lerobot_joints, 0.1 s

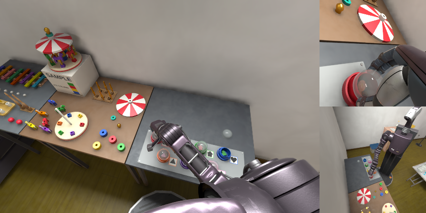R joints -6 15 -19 116 1 -69 20, 403 -114 41, 1 0 -100, 100 9 1, 40, tips 11 10 104, 19 62 105, 4 62 105, -8 34 48, -18 35 43. Torso joints 718. Base. Head -20 54. Camera 114 -26 679, 55 -20 -81, -34 -94 0
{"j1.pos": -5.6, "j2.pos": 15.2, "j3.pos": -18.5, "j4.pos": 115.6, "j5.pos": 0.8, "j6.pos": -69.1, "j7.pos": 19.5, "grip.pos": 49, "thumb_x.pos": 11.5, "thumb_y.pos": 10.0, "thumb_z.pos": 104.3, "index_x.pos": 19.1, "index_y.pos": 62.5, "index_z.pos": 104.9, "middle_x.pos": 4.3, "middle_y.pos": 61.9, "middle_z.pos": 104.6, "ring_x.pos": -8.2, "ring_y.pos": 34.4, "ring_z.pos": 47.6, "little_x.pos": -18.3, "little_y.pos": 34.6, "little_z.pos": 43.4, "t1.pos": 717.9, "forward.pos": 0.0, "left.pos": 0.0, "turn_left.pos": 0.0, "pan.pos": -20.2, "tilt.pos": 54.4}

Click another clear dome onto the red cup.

{"j1.pos": -5.3, "j2.pos": 16.4, "j3.pos": -18.9, "j4.pos": 115.9, "j5.pos": 2.8, "j6.pos": -69.5, "j7.pos": 18.2, "grip.pos": 30, "thumb_x.pos": 15.9, "thumb_y.pos": 47.9, "thumb_z.pos": 93.2, "index_x.pos": 17.6, "index_y.pos": 44.4, "index_z.pos": 100.2, "middle_x.pos": 4.4, "middle_y.pos": 44.2, "middle_z.pos": 98.9, "ring_x.pos": -8.3, "ring_y.pos": 34.5, "ring_z.pos": 47.3, "little_x.pos": -18.0, "little_y.pos": 34.7, "little_z.pos": 43.4, "t1.pos": 716.8, "forward.pos": -0.1, "left.pos": 0.1, "turn_left.pos": 0.0, "pan.pos": -20.0, "tilt.pos": 54.3}
